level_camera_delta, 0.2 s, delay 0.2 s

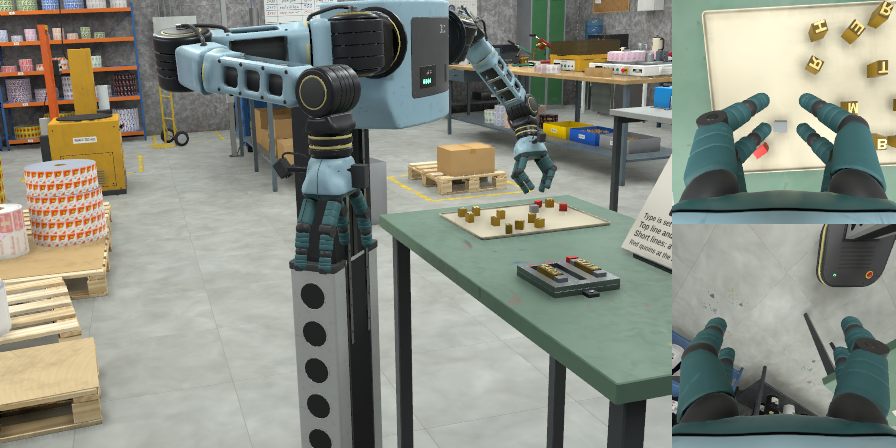R -14 297 1002, 0 100 0, 46 0 89, 112, tips 19 -66 131, 19 66 131, -19 66 131, -19 -66 131. L 521 427 1960, 9 90 -43, -98 0 -20, 29, tips 19 23 131, 19 -22 131, -19 -22 131, -19 22 131. Base. Camera 1369, -1 25 97, 100 4 0

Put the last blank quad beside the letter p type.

R500500499500500500500t500500500i500500500m500500500r500500500 L502503508501500500499i500500500m500500500r500500500 B500500500
